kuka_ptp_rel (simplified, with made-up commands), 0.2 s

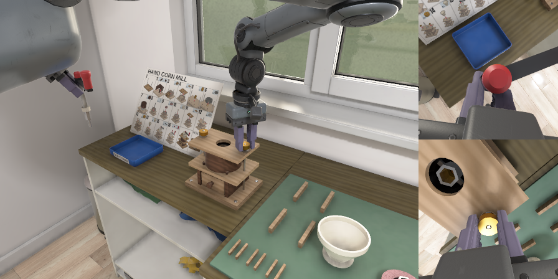R joints 74 60 -100 108 -69 -15 98, 401 -328 955, 0 0 -100, 61 -80 1, 25. L joints 77 71 -98 115 -42 3 64, 453 239 1044, 23 -52 -82, -91 -42 0, 15. Torso joints 639. Base. Camera -299 -462 1366, 83 28 -49, 30 -95 -3

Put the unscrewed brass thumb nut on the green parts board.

R: PTP_REL {A1 0.08, A2 -0.10, A3 -0.05, A4 -0.04, A5 -0.04, A6 0.00, A7 -0.72}
R: GRIP(0.0)
L: GRIP(0.0)
